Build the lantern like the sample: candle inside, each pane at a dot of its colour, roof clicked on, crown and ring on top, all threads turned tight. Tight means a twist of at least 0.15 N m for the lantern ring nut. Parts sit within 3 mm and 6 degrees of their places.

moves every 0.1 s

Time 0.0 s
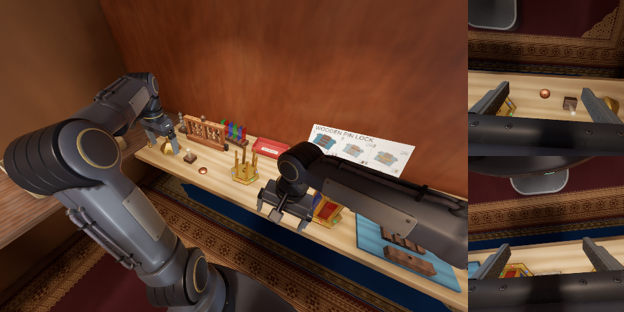C543 R531615305500600500413500550110e577541243 L432600369500600500413500550110e440540291 E529542

R500501499 L500501499
R500498499 L500498499
R500492499e500491500 L500491499e500491500
R500483499e500482500 L501483499e500482500
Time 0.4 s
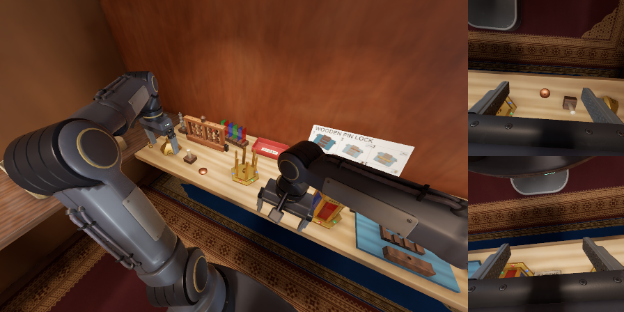C543 R531615305500600500413500550110e577542243 L432599369500600500413500550110e440542291 E529542

R500476499e500477500 L500476499e500477500
R500475499e500478499 L500475499e500478500
R500477499e500479499 L500476499e500479500
R500479500e500479500 L501479500e500479500
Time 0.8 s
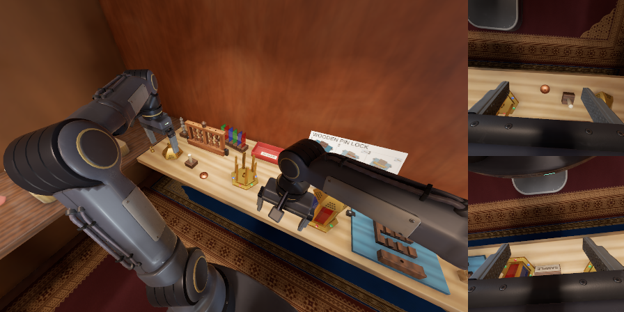C543 R531614305500600500413500550110e577542243 L432598369500600500413500550110e440541291 E529542

R500482500e500479500 L500482499e500479500
R501487499e500479501 L500487499e500479500
R500494499e501487501 L500493499e500487500
hold
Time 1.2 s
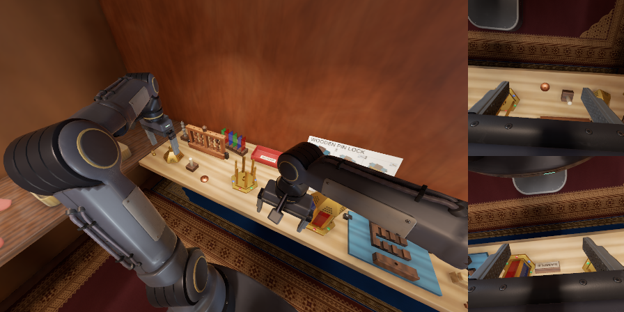C543 R531616305500600500413500550110e577541244 L432600369500600500413500550110e440540291 E529542

hold
hold
hold
R507513497500500500490 L512510497500500500495
R514528495500500500471 L525521495500500500488
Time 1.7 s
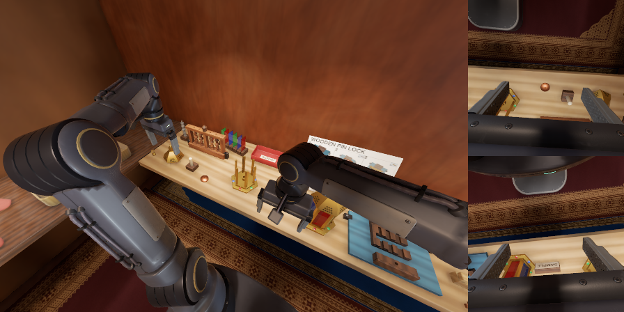C543 R531617305500600500413500550110e577541243 L434601368500600500413500550110e440540290 E529542

R521542494 L537530493
R525550494500500500460 L543536492500500500486
R527556493500500500460 L548539491
R528556493500500500460 L548540491500500500492
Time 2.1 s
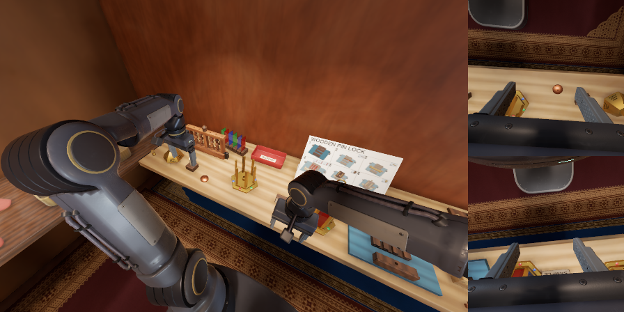C543 R541637302500600500413500550074e580543245 L451615365500600500413500550090e440540290 E529542

R527555492500500500471 L548540491
R524550493501500500480 L548539491500500499493
R518537494 L548539491
R511523496 L547540491501500500492
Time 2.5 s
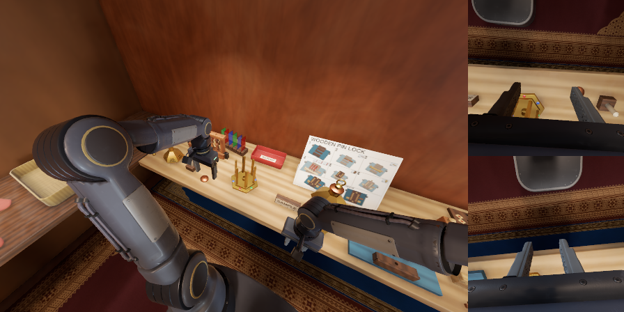C543 R551658299500600500413499550040e584547252 L471632362500600500413500550075e442541297 E529542

R505510498 L547539491
L547539491500500499492
R500500500 L548540491
L545538491500500500496
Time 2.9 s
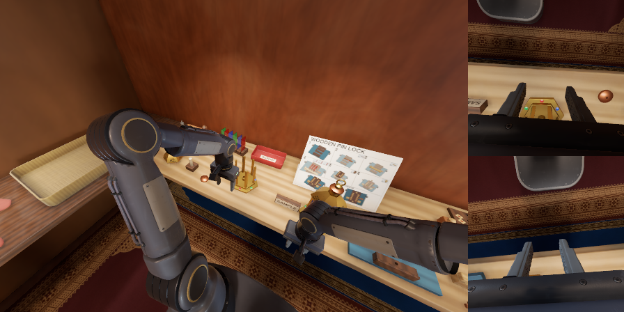C543 R552660299500600500413500550040e584547253 L491649358500600500413500550059e450545310 E529542

L541534491
L533528493
L518515497
L506505499
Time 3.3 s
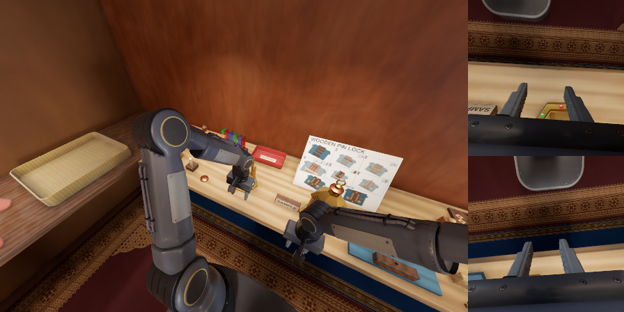C543 R552660299500600500413500550040e584547253 L505660355499600500413499550056e460549319 E529542

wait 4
R500501499 L499501499
hold
hold
R499501499
hold
hold
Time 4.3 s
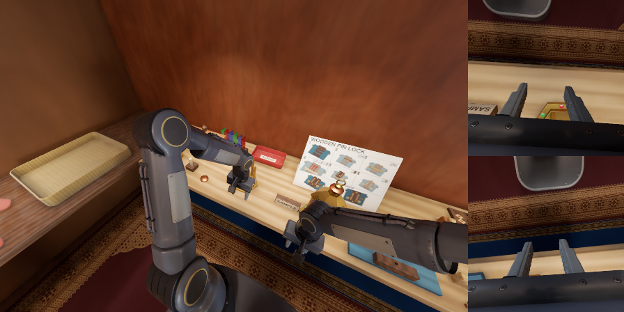C543 R552660299500600500413500550040e584547253 L505661355500600500413500550056e460549319 E529542

R500501499 B502503502
B507508506
B512514510
L499501500 B517520514
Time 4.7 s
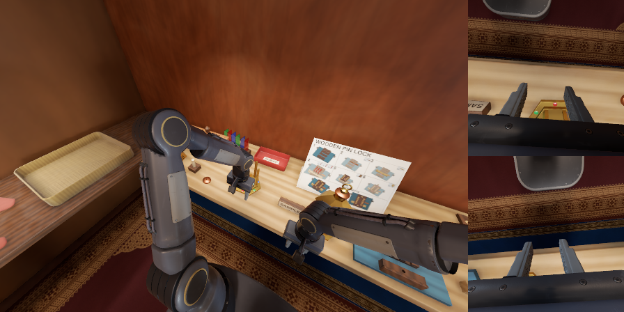C543 R552661299500600500413499550040e584547251 L505660355500600500413500550056e461549318 E529542

B521526517
B526532521
B530537525
B534541528
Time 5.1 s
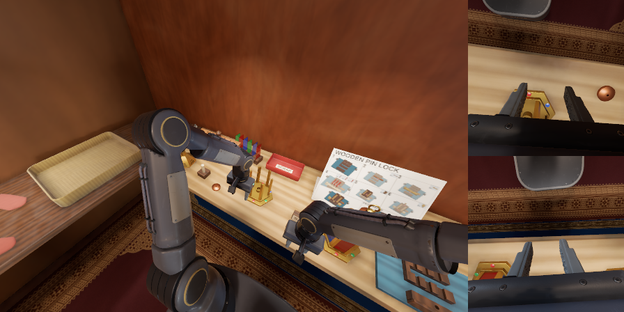C543 R552660299500600501413499550040e585547249 L505660355500600500413500550056e462549317 E529542

B537545531
B539549533
B541552535
B543554537
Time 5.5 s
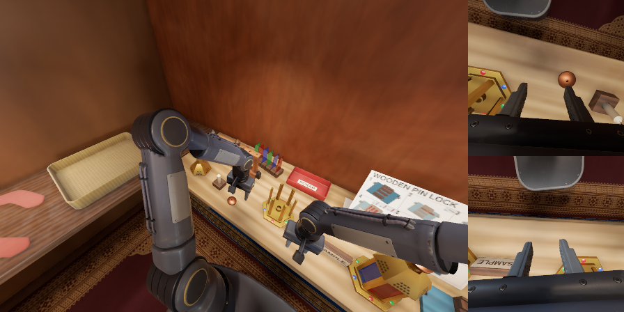C543 R552660299500600500413500550040e585547248 L505660355500600500413500550056e462549316 E529542

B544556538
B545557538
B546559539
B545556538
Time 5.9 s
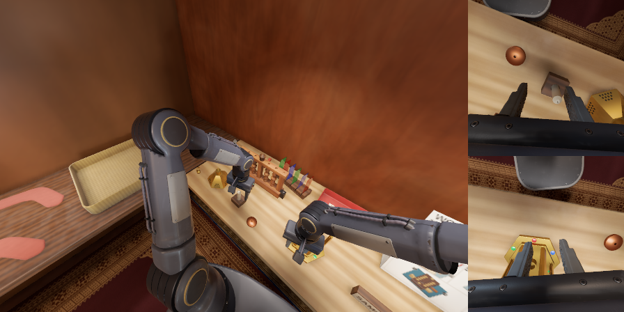C543 R552661299500600500413500550040e586547248 L505661355500600500413500550056e462549316 E529542

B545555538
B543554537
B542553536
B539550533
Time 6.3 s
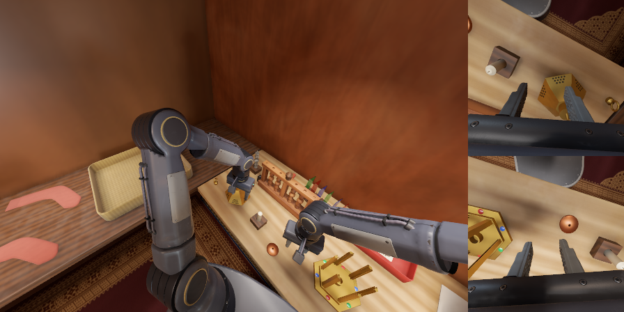C543 R552660299500600500413500550040e586547248 L505660355500600500413500550056e462549316 E529542

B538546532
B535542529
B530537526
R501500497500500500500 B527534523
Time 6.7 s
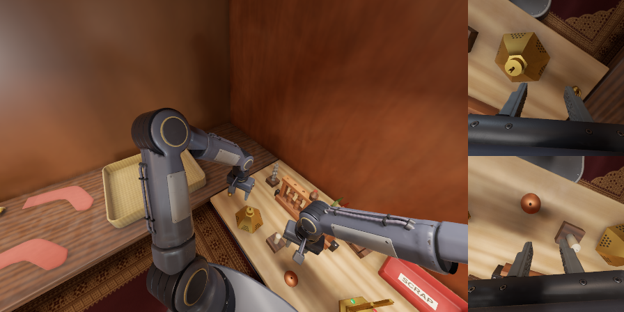C543 R552661299500600500413500550040e585547250 L505660355500600500413500550056e461549317 E529542

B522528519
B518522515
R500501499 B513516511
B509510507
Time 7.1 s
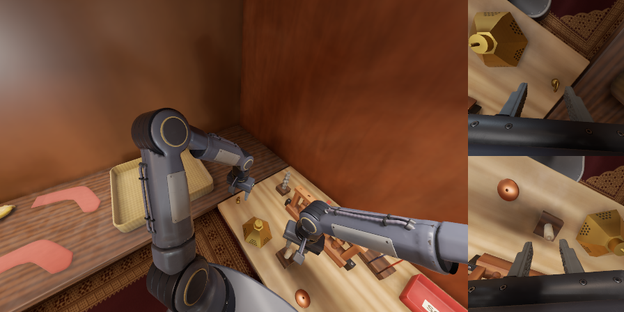C543 R552660299500600500413500550040e584547252 L505660355500600500413500550056e460549318 E529542

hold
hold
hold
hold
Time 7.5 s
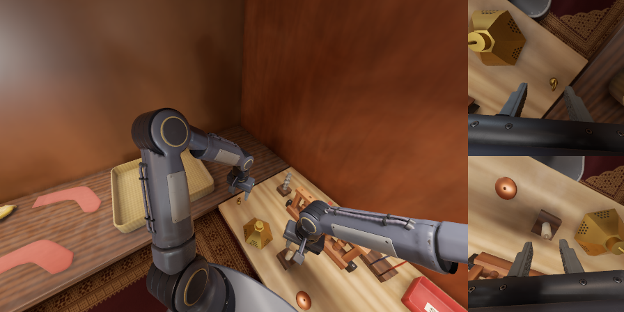C543 R552660299500600500413500550040e584547253 L505660355500600500413500550056e460549319 E529542

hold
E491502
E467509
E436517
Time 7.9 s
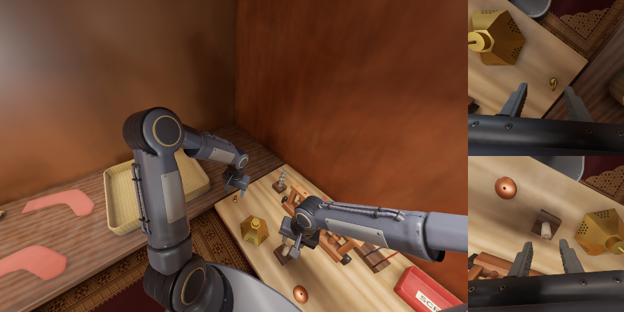C544 R547660303500600500410500544040e582547259 L496660356500600500410500544056e454549317 E525543

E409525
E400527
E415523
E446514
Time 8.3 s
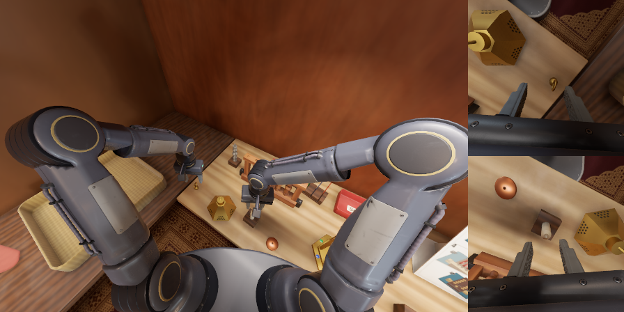C550 R515658317500600500400500507040e564545290 L448658347500600500400500507056e423547295 E503549

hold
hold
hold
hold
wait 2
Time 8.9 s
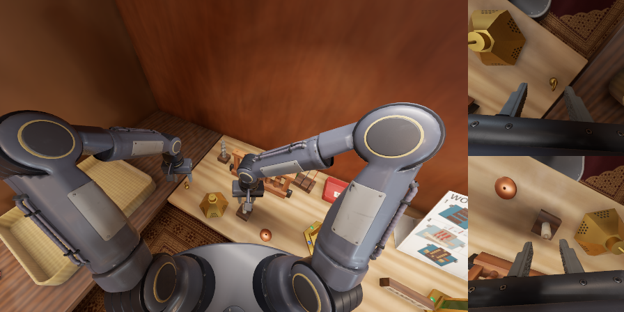C550 R510657318500600500400500501040e560544294 L441657344500600500400500501056e420546291 E500550

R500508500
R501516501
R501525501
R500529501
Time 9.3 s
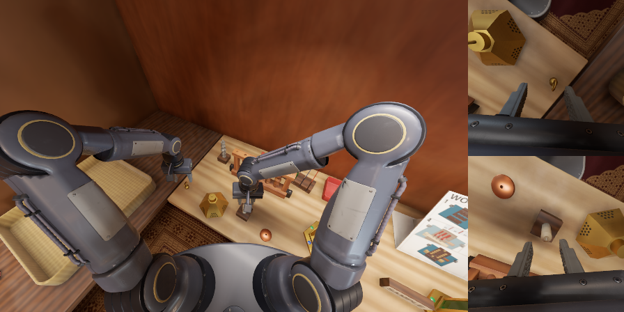C550 R510663319500600500400500501040e558547298 L441657344500600500400500501056e420546291 E500550

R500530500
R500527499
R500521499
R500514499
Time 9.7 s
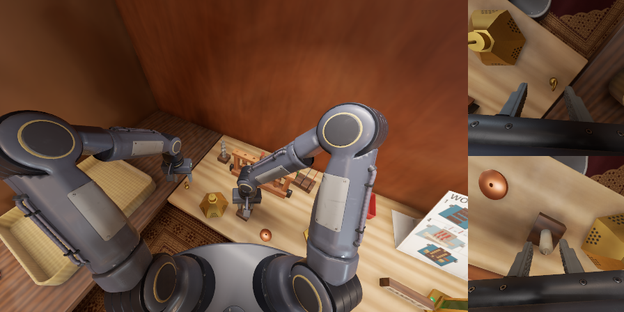C550 R510674319500600500400500501040e552551305 L441657344500600500400500501056e420546291 E500550

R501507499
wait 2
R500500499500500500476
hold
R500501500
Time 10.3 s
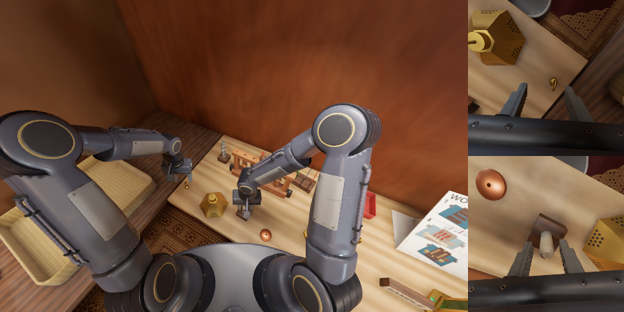C550 R510676319500600500400500501040e551552306 L441657344500600500400500501056e420546291 E500550

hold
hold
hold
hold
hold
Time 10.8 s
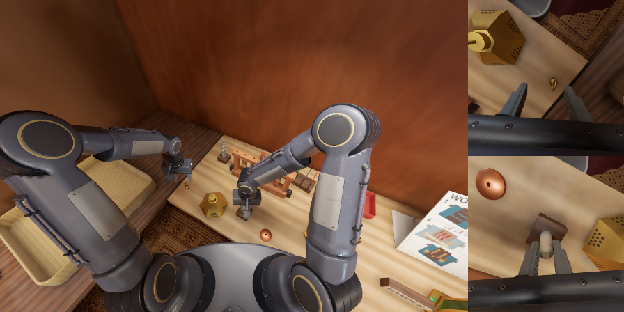C550 R510676319500600500400500501020e551552306 L441657344500600500400500501056e420546291 E500550

R500485499 L515499500
R502469498 L532498502
R511455495 L550497504
R521450490 L558497505
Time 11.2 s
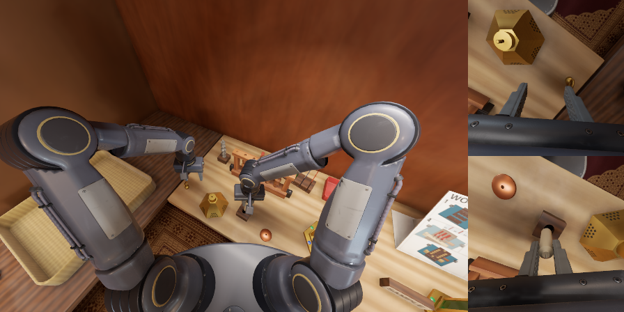C550 R512665319500600500400500501020e558546297 L453657345500600500400500501056e425546294 E500550

R535454483 L555498504
R547464477 L542499503
R553471474 L522500501
R555474473 L507500499
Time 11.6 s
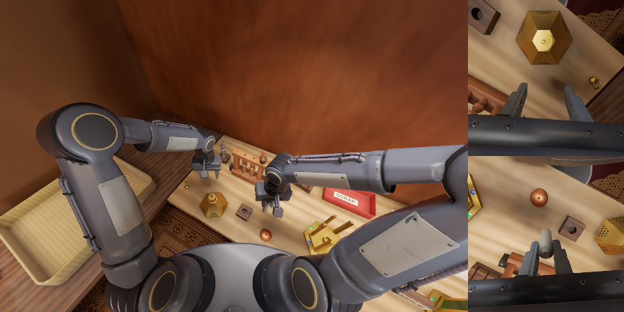C550 R532646309499600500400499501020e573538270 L471656347499600500400499501056e433548300 E500550

R557476472
R557479473
R557482473
R559483472
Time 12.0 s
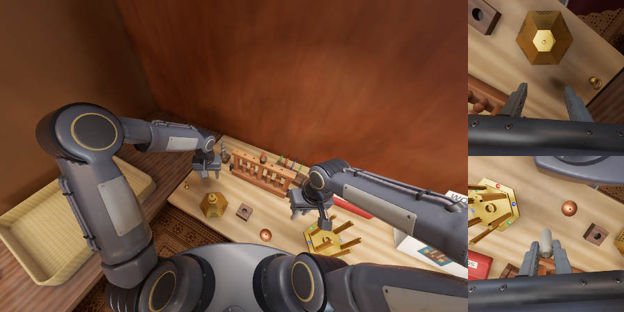C550 R556637298499600500400499501020e575537237 L471656347500600500400500501056e433548300 E500550

R559485472
R559487472
R560490472 L500501500
R560492472
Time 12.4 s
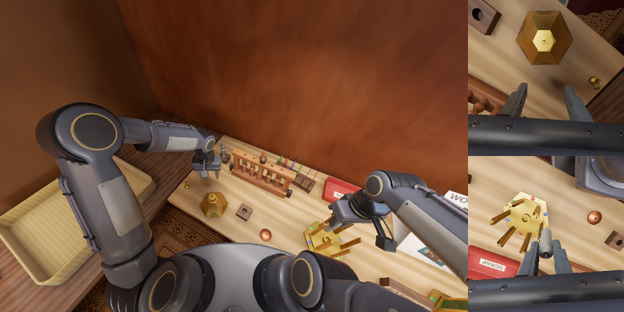C550 R581632286499600501400499501020e567541217 L471656347500600500400500501056e433548300 E500550

R552495476
R542497481
R525499488
R510500495
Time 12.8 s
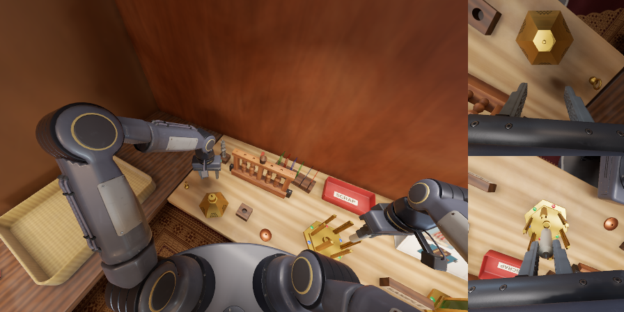C550 R595630279500600500400500501020e564541214 L471656347500600500400500501056e433548300 E500550

hold
hold
hold
hold
R499504507
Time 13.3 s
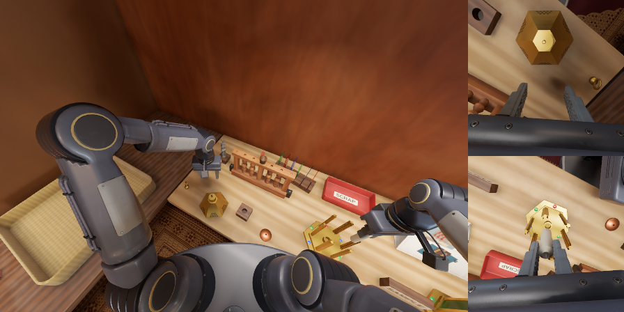C550 R595630279500600500400500501020e564541214 L471656347500600500400500501056e433548300 E500550

R499507515
R499510519
R498512517
R498514511
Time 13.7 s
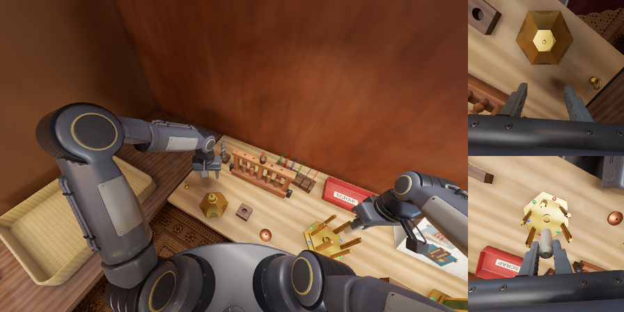C550 R595634286500600500400500501020e568539222 L471656347500600500400500501056e433548300 E500550

R499517506
R500523502
R500530500
R500537499
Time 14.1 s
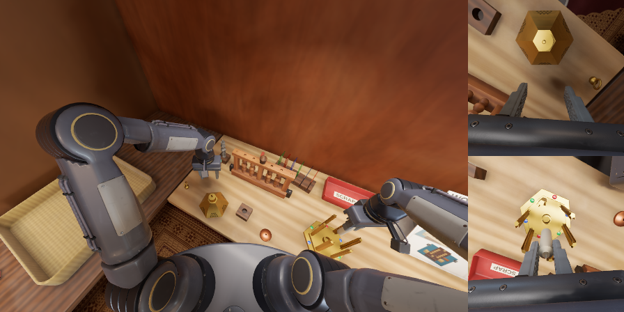C550 R595645288500600500400500501020e571537231 L471656347500600500400500501056e433548300 E500550

R499543499
R499544499
R500541499
R500532500
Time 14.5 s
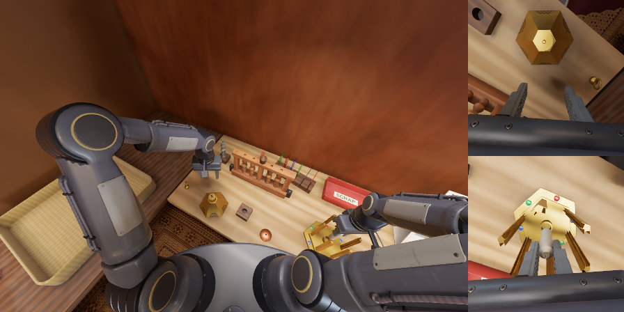C550 R595663287500600500400500501020e576536250 L471656347500600500400500501056e433548300 E500550

R500525499
R500519499
R499517499
R499516500
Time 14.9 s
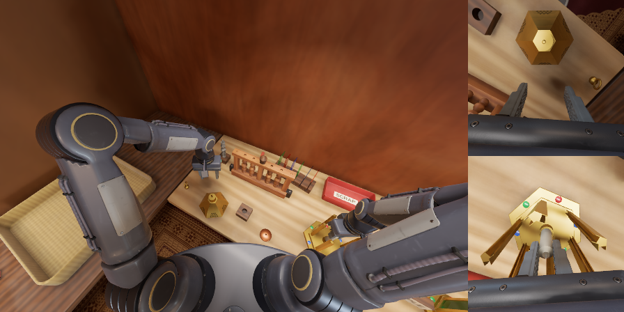C550 R595671287500600500400500501020e580539262 L471656347500600500400500501056e433548300 E500550

R500515500
R500510500
hold
hold
R500503500
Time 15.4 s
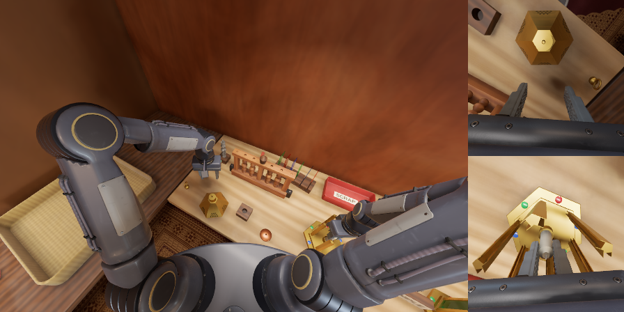C550 R595672287500600500400500501020e582540266 L471656347500600500400500501056e434548300 E500550

R500501500500500500514
hold
hold
hold
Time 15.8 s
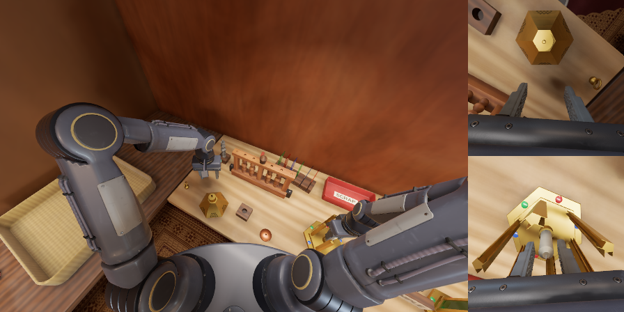C550 R595672287500600500400500501034e582540266 L471656347500600500400500501056e433548300 E500550

hold
hold
R500484499
R500465500
R500447500
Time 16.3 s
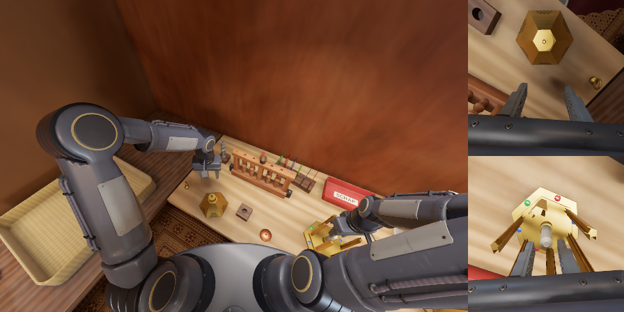C550 R595663288500600500400500501034e578537256 L471656347500600500400500501056e433548300 E500550

R500442504500502500497
R502451524500508500500
R502472546499515501500
R502491563499519501500
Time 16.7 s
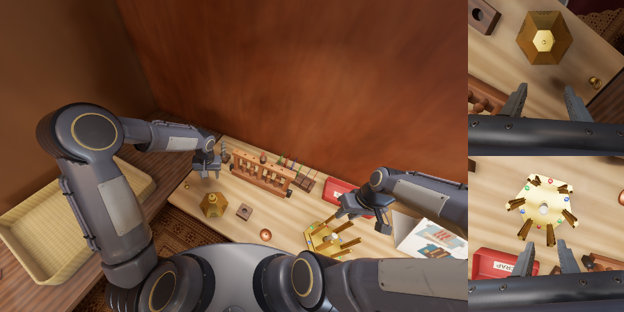C550 R596645301500600499401500516034e575536242 L471656347500600500400500501056e433548300 E500550

R502503568500520500500
R502508569501521500500
R502509569501522500500
R503509569501522499500
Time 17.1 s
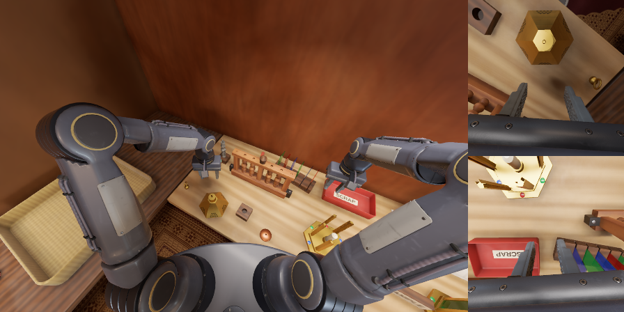C550 R597647326499600499409500542033e578539269 L471656347500600500400500501056e433548300 E500550

R503509569501521499485
R502507559501518500500
R501506548501515500500
R501504527501509500500
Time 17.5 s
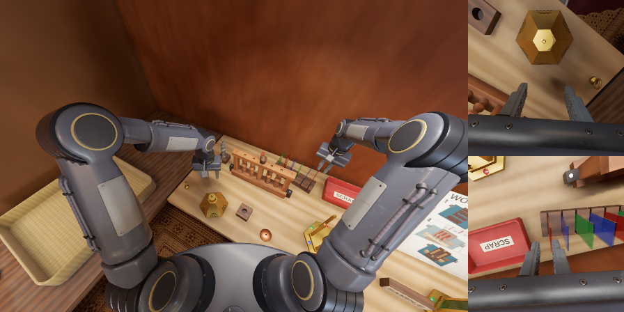C550 R598650351500600499423500564018e578548290 L471656347500600500400500501056e433548299 E500550

R501502510
hold
hold
hold
hold
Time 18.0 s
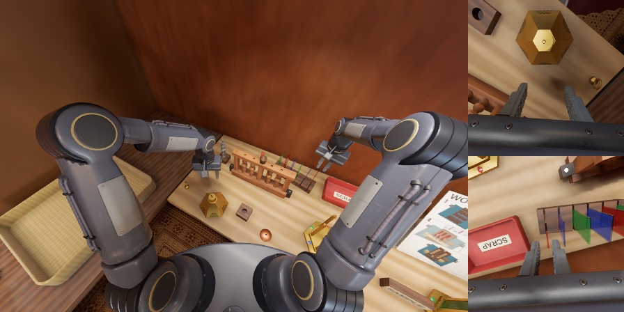C550 R598650354500600500425500567018e577549292 L471656347500600500400500501056e433548300 E500550

R500514498500498500500
R500529498
R500538498500498500500
R499537499
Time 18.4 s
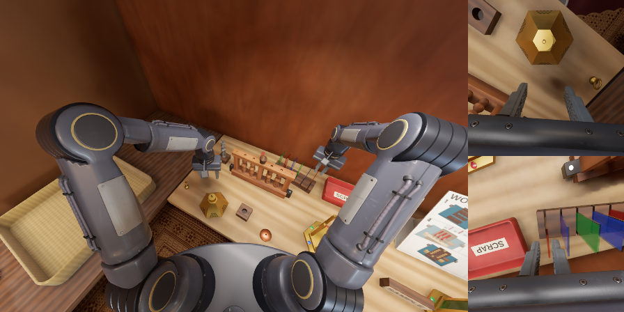C550 R598660354500600500424500565018e579552296 L471656347500600500400500501056e433548300 E500550

R499530498
R499520499
R500509499
R500503499
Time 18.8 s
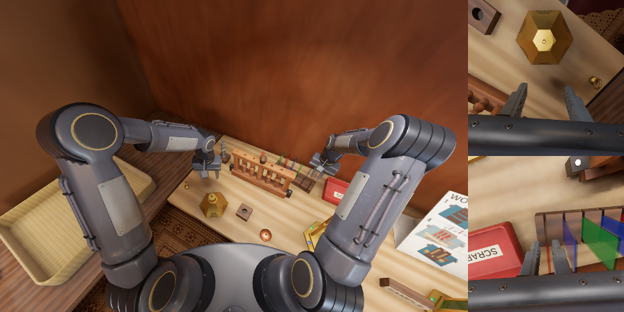C550 R598669354500600500424500565018e580556301 L471656347500600500400500501056e433548300 E500550

hold
R500500499500500500482
hold
hold
hold
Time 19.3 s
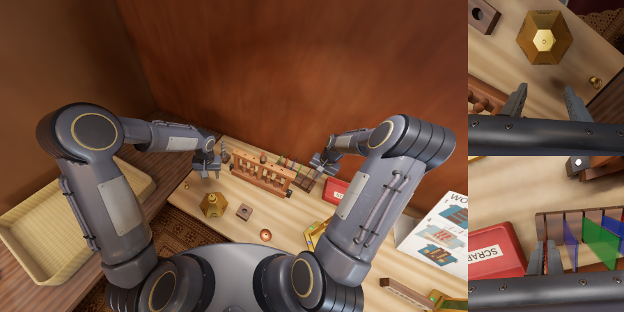C550 R598669354500600500424500565003e580556301 L471656347500600500400500501056e433548300 E500550

hold
hold
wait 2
R499486499
R499470499
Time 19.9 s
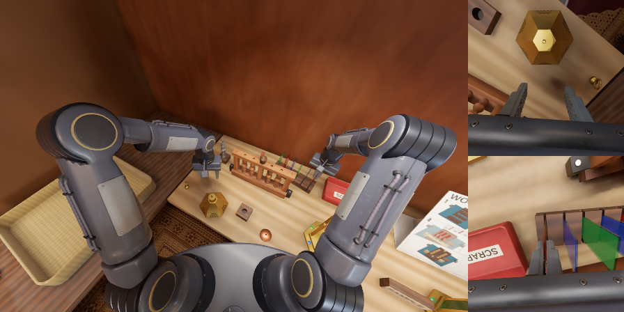C550 R598667354499600500424500565002e579555300 L471656347500600500400500501056e433548299 E500550

R500454499
R500444498500501500500
R499440494500503500500
R497443487500506500500
